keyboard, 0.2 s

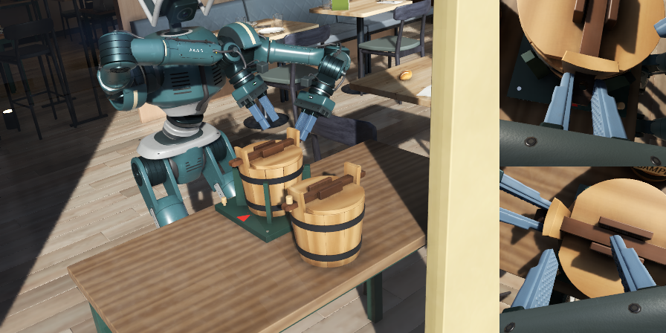R -1 502 1419, 46 87 -20, -41 0 -91, 56. L 80 561 1439, -52 77 -36, -58 0 82, 19. Base. Camera 756, -4 41 91, 99 11 0

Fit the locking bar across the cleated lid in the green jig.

L> d1 r1 w1 x19
